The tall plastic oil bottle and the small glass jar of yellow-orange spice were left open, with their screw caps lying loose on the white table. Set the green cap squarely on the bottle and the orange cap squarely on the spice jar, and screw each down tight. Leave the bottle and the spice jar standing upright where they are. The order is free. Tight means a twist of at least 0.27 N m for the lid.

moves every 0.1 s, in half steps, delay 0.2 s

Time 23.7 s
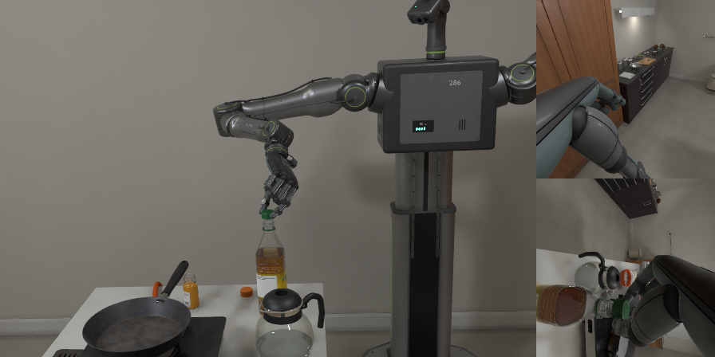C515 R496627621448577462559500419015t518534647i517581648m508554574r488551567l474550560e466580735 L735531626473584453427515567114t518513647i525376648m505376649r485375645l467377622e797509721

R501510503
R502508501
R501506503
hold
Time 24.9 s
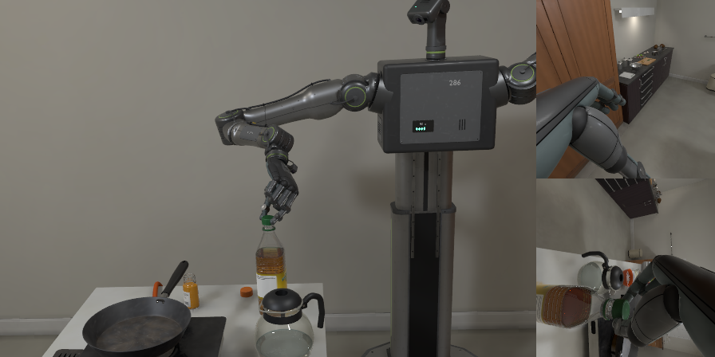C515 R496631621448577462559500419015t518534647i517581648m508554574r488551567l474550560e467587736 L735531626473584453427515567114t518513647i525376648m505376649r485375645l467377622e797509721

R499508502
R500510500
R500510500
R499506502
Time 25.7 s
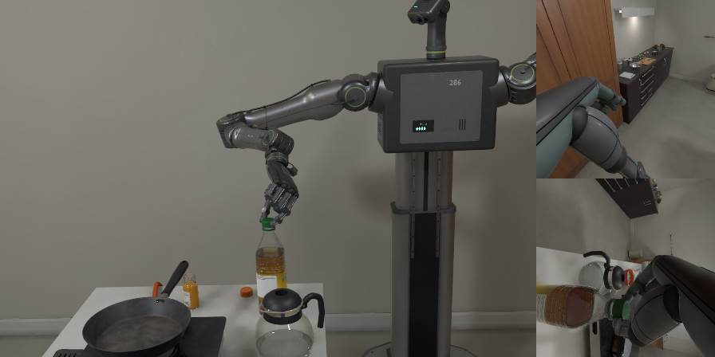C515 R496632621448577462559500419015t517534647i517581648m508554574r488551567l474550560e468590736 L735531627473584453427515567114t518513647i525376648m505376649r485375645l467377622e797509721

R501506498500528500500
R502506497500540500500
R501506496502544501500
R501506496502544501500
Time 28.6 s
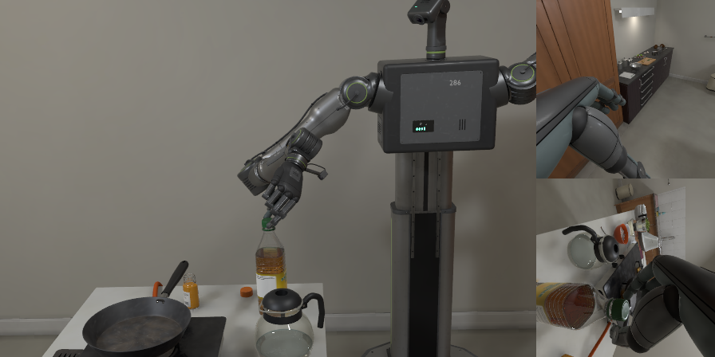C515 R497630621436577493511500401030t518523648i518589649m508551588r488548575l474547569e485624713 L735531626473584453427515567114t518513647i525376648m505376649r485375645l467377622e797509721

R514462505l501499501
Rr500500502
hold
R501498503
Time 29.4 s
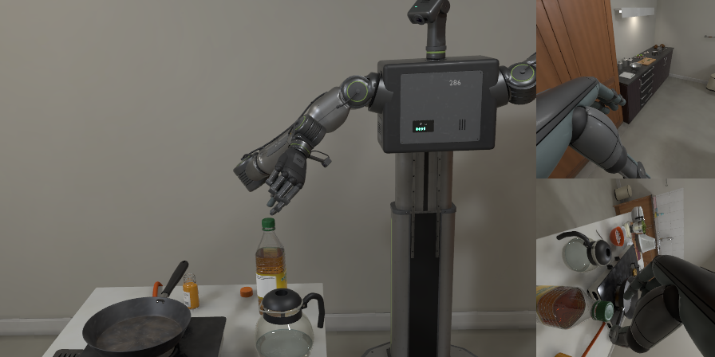C515 R499623621436577493511500401030t518522648i518589649m508551588r488548579l475546571e484621707 L735531626473584453427515567114t518513647i525376648m505376649r485375645l467377622e797509721

Rt500474501i504526501m498531551
Rt500470499i509528499m499560554
Rt500478498i507519498m501560534
Ri506510498m502544510
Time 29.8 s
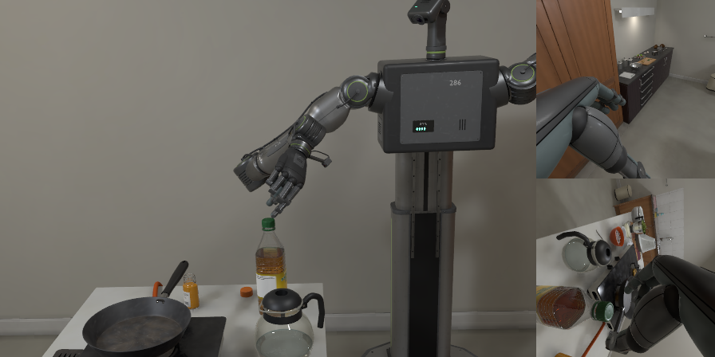C515 R499623621436577493511500401080t517498649i522614651m506578639r488548579l475546571e484621707 L735531626473584453427515567114t518513647i525376648m505376649r485375645l467377622e797509721

Rm502521500
hold
Rt500499500
hold
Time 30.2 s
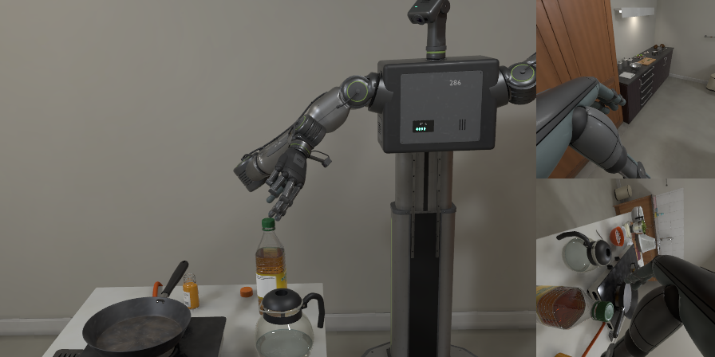C515 R499623621436577493511500401114t518488647i528624649m508623649r488548579l475546571e484621707 L735531626473584453427515567114t518513647i525376648m505376649r485375645l467377622e797509721

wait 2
R499496502501494498500t500504501i500497501m500499500
R499494502505486496500t500509501i500494501m500496500
R496494502509478494500t500512501i500491500m500492500
R498494503510472492500t500512501i500490500m500490500
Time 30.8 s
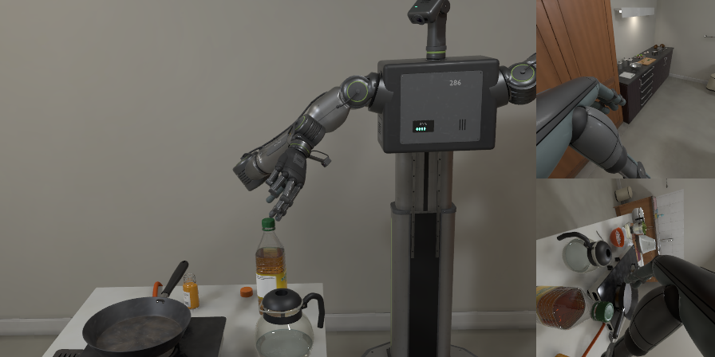C515 R499622621437577492514501401113t518491647i528621649m508623649r488548579l475546571e481618709 L735531626473584453427515567114t518513647i525376648m505376649r485375645l467377622e797509721

R498496503512468489500t500511500i500490499m500489500
R499496502516464487500t500511500i500490500m500489500
R499494502517462485500t500512500i500489500m500489500
R498492499517460485500t500512500i500489500m500489500
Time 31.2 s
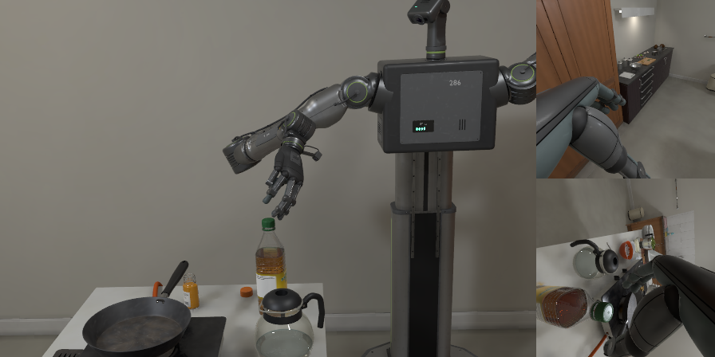C515 R499622620443581487532508406085t518506648i528608649m508610649r488548579l475546571e473602715 L735531626473584453427515567114t518513647i525376648m505376649r485375645l467377622e797509721

R499492502517460485500t500511500i500489500m500489500
R499490502517460485500t500509500i500489500m500489500
R499490502517460485500t500502500i500495500m500489500
R497488501518460483500t500502500i500495500m500495500
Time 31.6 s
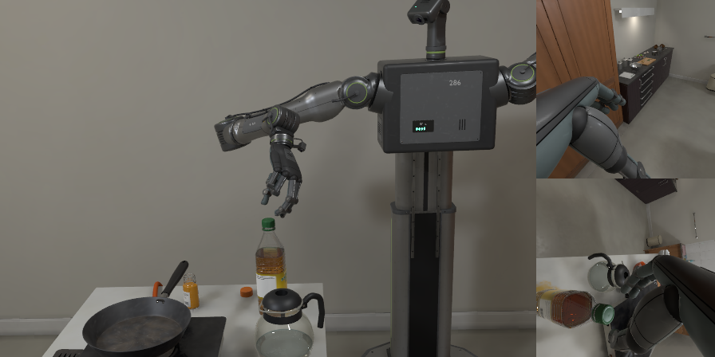C515 R499621620454587484557516420055t518520648i528592649m508594649r488548579l475546571e467586720 L735531626473584453427515567114t518513647i525376648m505376649r485375645l467377622e797509721

R497488501518460483500t500502500m500496500
R496488499518462483500t501507499i500496500m500497499r500500499
R497488501518462483500t501500500i500499500m500499500r499500500
R497490501518462483500t500502500i500499500m500498500r499500500
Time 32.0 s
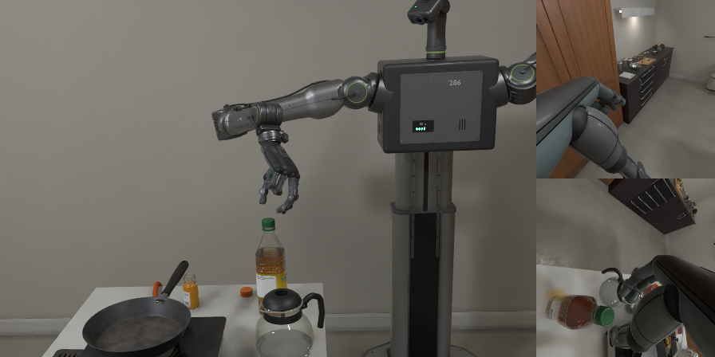C515 R499620620465592485574518436049t518522648i528589649m508589649r488548578l475546571e466580719 L735531626473584453427515567114t518513647i525376648m505376649r485375645l467377622e797509721

R494492501517462482500t500498500i500501500m500501500r500500501
R492496502517462482500
R492500502517462482500m500501500
R490504500517462482500
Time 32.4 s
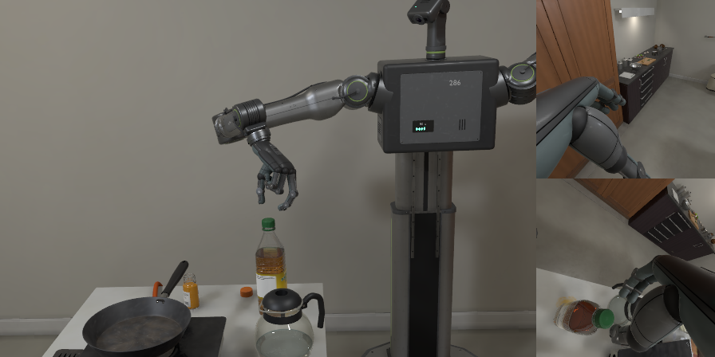C515 R498619620478597488589515457048t518523648i528589649m508588649r488548579l475546571e468584712 L735531626473584453427515567114t518513647i525376648m505376649r485375645l467377622e797509721

R490510500516462484500
R489514502516464484500
R489520502513466487500
R492524502512470489500
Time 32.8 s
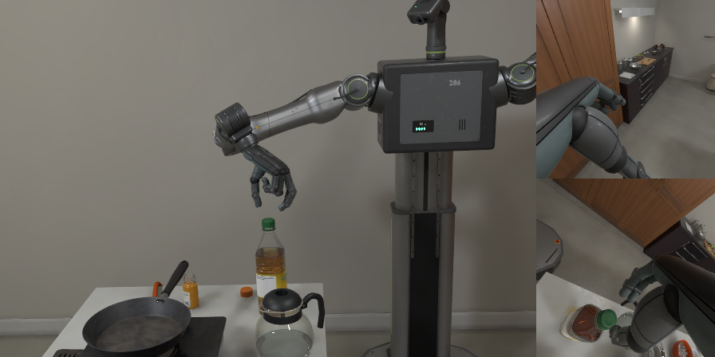C515 R497621620492599493598507480049t518522648i528589649m508589649r488548579l475546571e471592702 L735531626473584453427515567114t518513647i525376648m505376649r485375645l467377622e797509721

R492530502510474492500
R494534501507478493500
R496536502505486496500
R498532503504492498500
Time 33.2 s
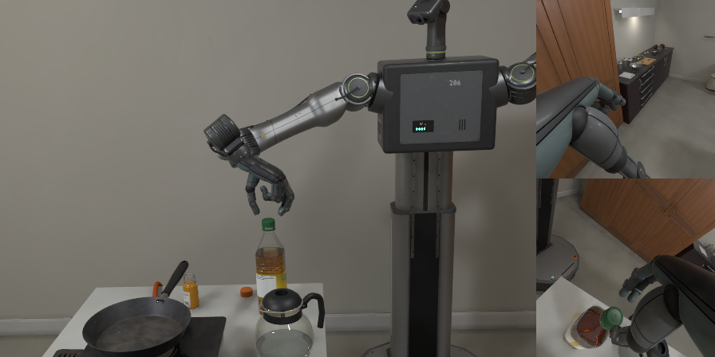C515 R496626620499600498600501498049t518522648i528589649m508589649r488548579l475546571e476598694 L735531626473584453427515567114t518513647i525376648m505376649r485375645l467377622e797509721

R498520503
hold
hold
hold
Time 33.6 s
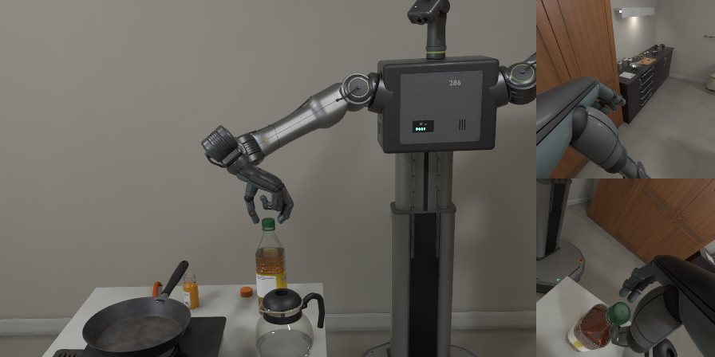C515 R495631620501600500600499502049t518522648i528589649m508589649r488548579l475546571e478601693 L735531626473584453427515567114t518513647i525376648m505376649r485375645l467377622e797509721

Rt500501500i500499500m500499500
Rt500505500i500495500m500495500
hold
Ri500495500m500495500
Rt500503500i500495500m500495500
Rt500503500i500495500m500495500
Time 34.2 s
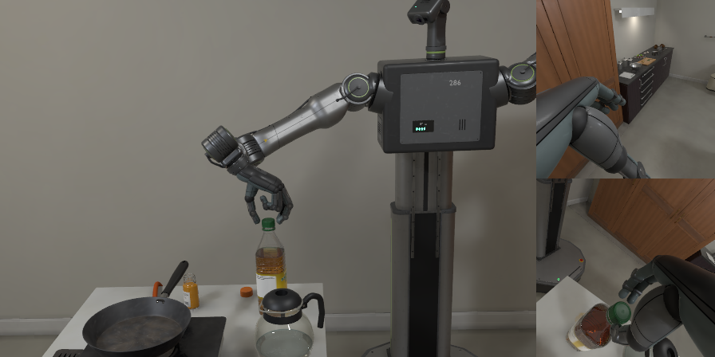C515 R495631620500600500600500502040t518526648i528585649m508584649r488548579l475546571e478601693 L735531626473584453427515567114t518513647i525376648m505376649r485375645l467377622e797509721

Ri500495500m500495500
Rt499503500i500495500m500495500
Rt499499500i500495500m499500500
Rt500506499i500497499m500497499r500500499
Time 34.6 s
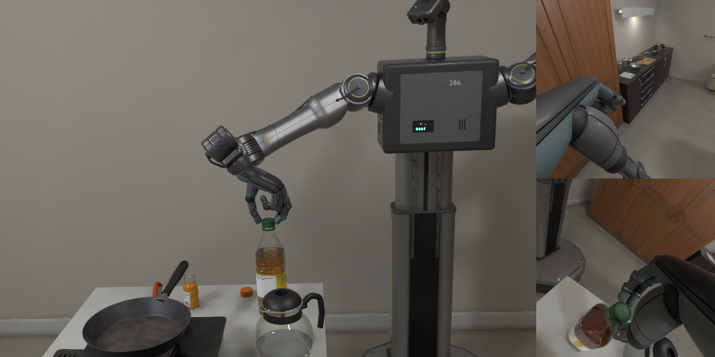C515 R495631620500600500600500502033t518529648i528579649m508579649r488548579l475546571e478601693 L735531626473584453427515567114t518513647i525376648m505376649r485375645l467377622e797509721

Rt502520495i499492497m500492496r500500497l500501498
Rt503530491i498488496m500487495r500500496l501500497
Rt502523494i498490497m499489496
Rt502523494i498488497m499488496r500500496l501501497
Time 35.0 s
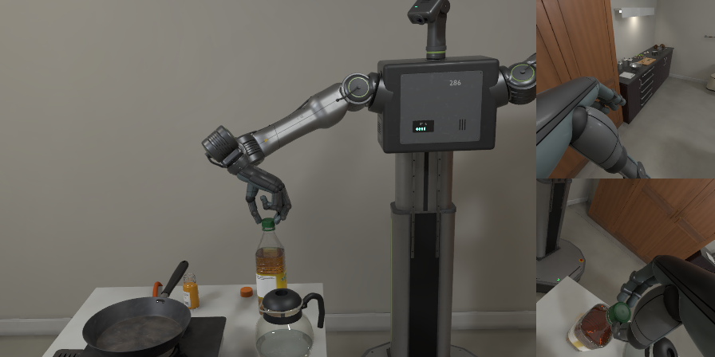C515 R495631620500600500600500501029t518531648i528577649m508578648r488548577l475547570e478602693 L735531626473584453427515567114t518513647i525376648m505376649r485375645l467377622e797509721

Rl501501497
Rr500500497
Rt503524493r500501497l500500497
hold
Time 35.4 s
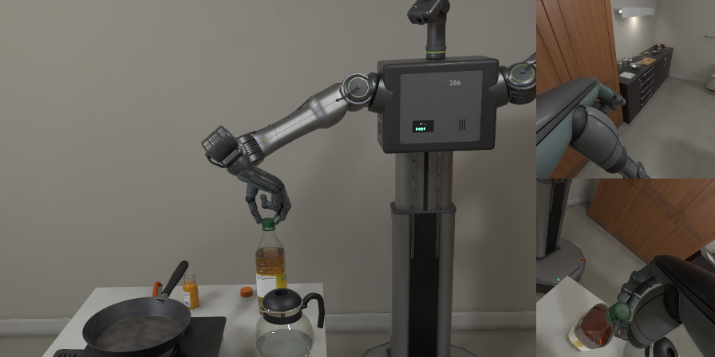C515 R495631620500600500600500502028t518531648i528577649m507578649r488548573l475548566e478601693 L735531626473584453427515567114t518513647i525376648m505376649r485375645l467377622e797509721

R501500503t503526492i499487496m500488495r500501497l500500497
R501506503m500487495r500501497l500501498
R501514503t503527492i498486496l500501498
R501520503t503529491m499486495r499501498
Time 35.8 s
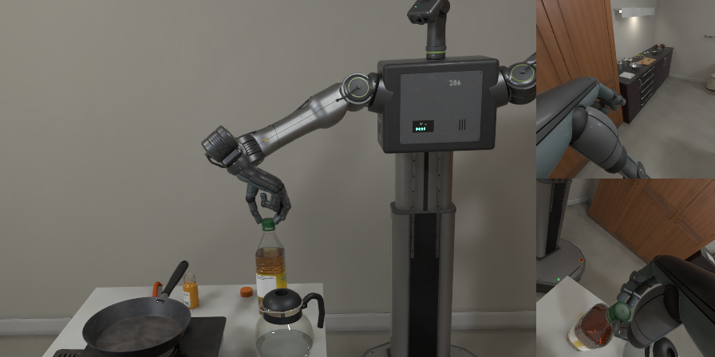C515 R495631620500600500600500502028t518531648i529577649m507578649r489549569l475548562e478602693 L735531626473584453427515567114t518513647i525376648m505376649r485375645l467377622e797509721

R501524503500504500500t504532489i497484495m499485494r499501498l500501499
R501522503500524500500t504533488r499502499
R499520502500548500500t503533488r500502499
R499520502500574500500
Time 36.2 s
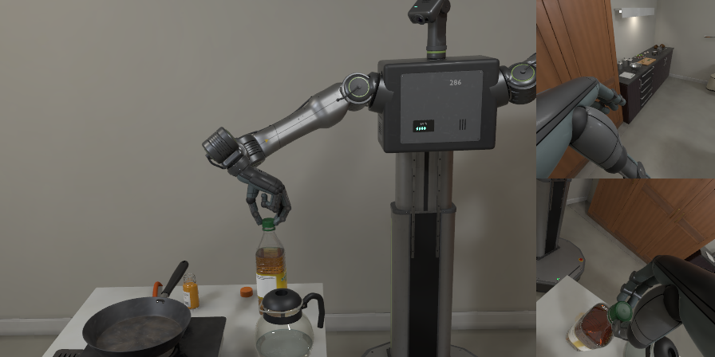C515 R495632620500600500600500497027t518531647i528576649m507576648r488550567l474549561e477602694 L735531627473584453427515567114t518513647i525376648m505376649r485375645l467377622e797509721

R499518502500592500500
R496518502498598499500
R496518502498596499500
R499518502498590499500
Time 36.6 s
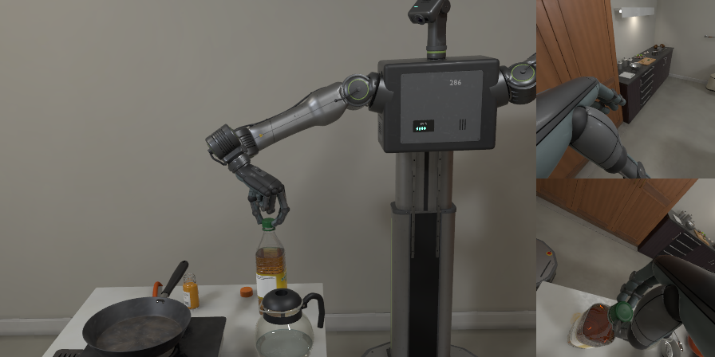C515 R495632620499600501586501450027t517531647i528576649m507576648r488551567l474549561e471596710 L735531627473584453427514567114t518513647i525376648m505376649r485375645l467377622e797509720

R499518502498582499500
R498516503498576499500
R496516502498572499500
R498516503498572499500
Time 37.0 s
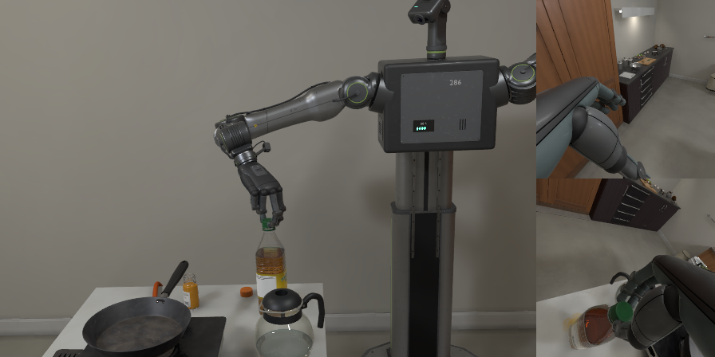C515 R495632620499600501550501413027t516531647i528576648m507576648r488551567l474549561e467587722 L736531627473584453427514567114t518513647i525376648m505376649r485375645l467377622e797509721

R498516503498572499500
R498516503500572500500
R498516503500574500500
R496516502500578500500
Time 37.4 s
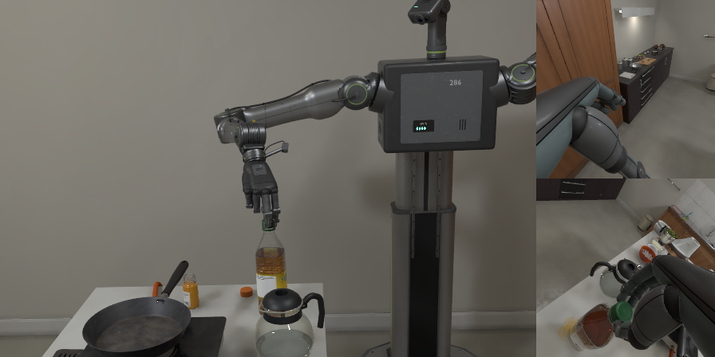C515 R496632620500600500509500400027t516532647i528576648m506577648r488551567l474549561e467585726 L735531627473584453427515567114t518513647i525376648m505376649r485375645l467377622e797508721

R496516502500584500500
R496516502500590500500
R498516503502590501500
R498516503503584499500
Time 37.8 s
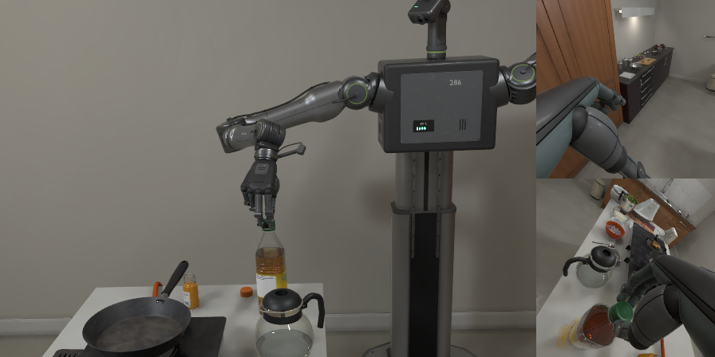C515 R495632620500600499460499408027t516532647i528576649m506577648r488551567l474549561e470597721 L735531627473584453427515567114t518513647i525376648m505376649r485375645l467377622e797508721

R498514503503566499500
R499506504503538499500
R498500506503514499500
R498496506503498499500
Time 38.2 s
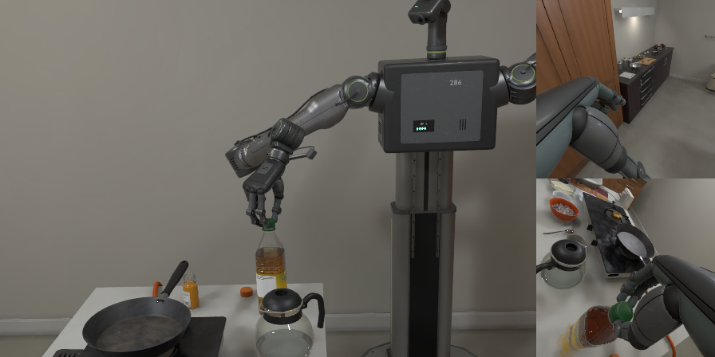C515 R495632619500600499427499432027t516532647i528576649m506577648r488551567l474549561e478611709 L735531626473584453427514567114t518513647i525376648m505376649r485375645l467377622e797509721

R498494506502494501500
R499494504502494501500
hold
hold
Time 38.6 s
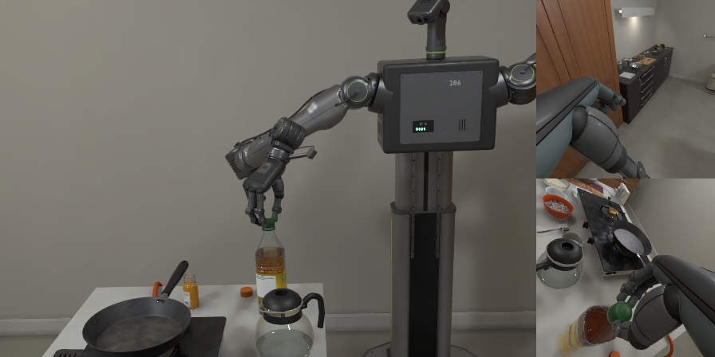C515 R495632620500600500428500431027t517532647i528577649m507577648r488551567l474549561e477610709 L735531626473584453427515567114t518513647i525376648m505376649r485375645l467377622e797509721

hold
hold
hold
R498494503
Rt503532489m500484493
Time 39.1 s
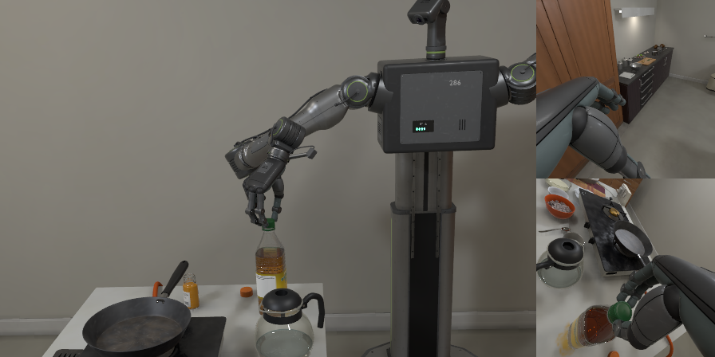C515 R495632620500600500428500430027t517532647i528577649m507577648r488551567l474549561e477610709 L735531626473584453427515567114t518513647i525376648m505376649r485375645l467377622e797509721

hold
hold
Rt502527492i498486496m500486495
Rt501512497i499494498m500494498
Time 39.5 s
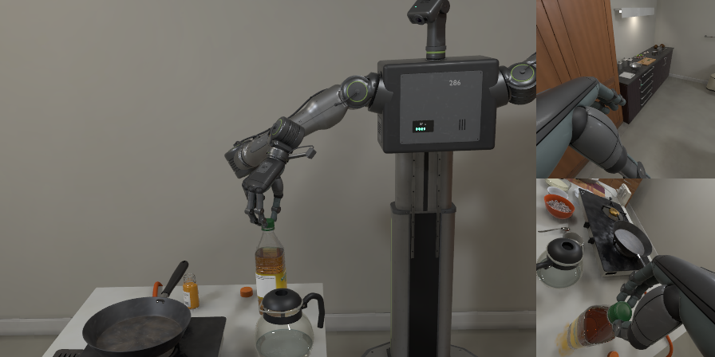C515 R495631620500600500428500430027t517532647i528577649m507577648r488551567l474549561e477610710 L735531626473584453427515567114t518513647i525376648m505376649r485375645l467377622e797509721

Rt500499500i500501500m499500500
Rm500501500
Ri500501500
Rt500500499i500501500m500501500
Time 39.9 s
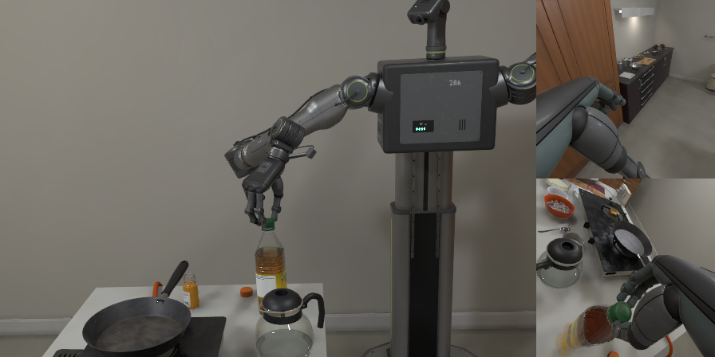C515 R495631620500600500428500430031t517529648i529578649m506579649r488551567l474549561e477609710 L735531626473584453427515567114t518513647i525376648m505376649r485375645l467377622e797509721

Rt500499500i500502500m500502500
Rt500495500i500507500m500506500r500499502l500499502
Rt501491501i500510500m501509500r500497504l500499504
Rt501493501i500509500m501509500r500498508l500499504
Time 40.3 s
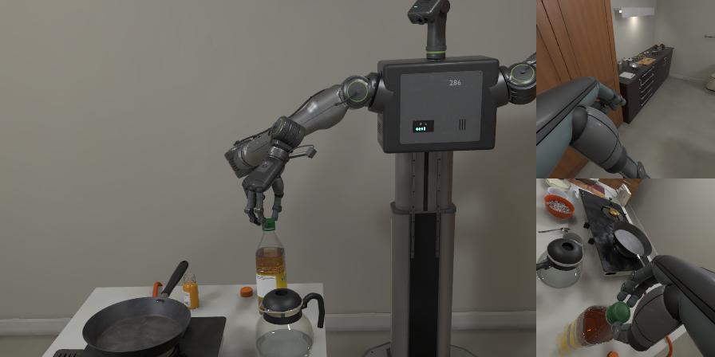C515 R495631620500600500428500430036t517527647i529581649m506581649r488551567l474549561e477609709 L735531626473584453427515567114t518513647i525376648m505376649r485375645l467377622e797509721

Rr500500505l501498506
Rr500500503
Rt500501500r500500502l500500503
Rr500500502l500500502
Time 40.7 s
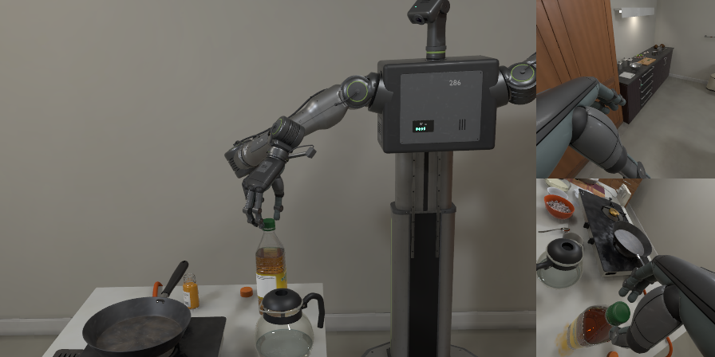C515 R495631620500600500428500430052t518520648i529590649m507590649r488549574l474547568e477609709 L735531626473584453427515567114t518513647i525376648m505376649r485375645l467377622e797509721

R501496503500498500500r500500502l500500502
R501496503500478500500r500500502
R501496503500452500500l501500501
R501496503498430499500r500499502l501500501
R502496504498418499500
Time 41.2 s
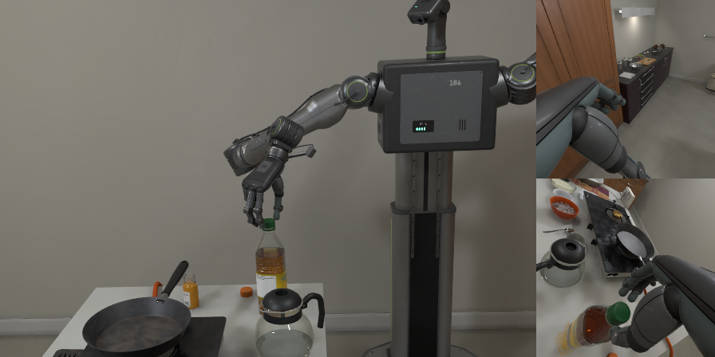C515 R495631620500600501441501419051t518521648i529590649m507590649r488549577l475547570e474605713 L735531626473584453427514567114t518513647i525376648m505376649r485375645l467377622e797509721

R502496504498414499500
R501496503498418499500
R500496500497424498500
R500498500497428498500
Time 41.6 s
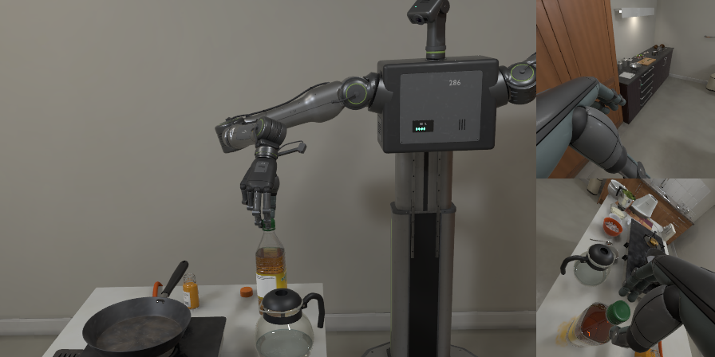C515 R495631620499600502483501401051t518521648i529590649m507590649r488548578l475547571e467588724 L735531627473584453427515567114t518513647i525376648m505376649r485375645l467377622e797509721

R500498500497430498500
R501496503498430499500
R501496503498430499500
R502496501499430497500
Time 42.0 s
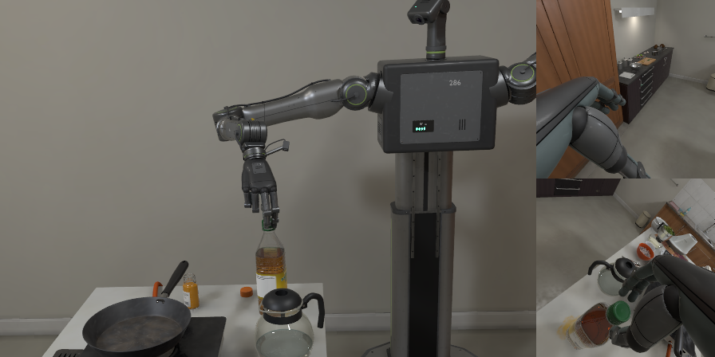C515 R495631620499600501527501404051t518521648i529590649m507590649r488548578l475547571e466582726 L735531626473584453427515567114t518513647i525376648m505376649r485375645l467377622e797509721

R502498501499426497500
R502498501498422499500
R503498502500414500500
R503498502500406500500
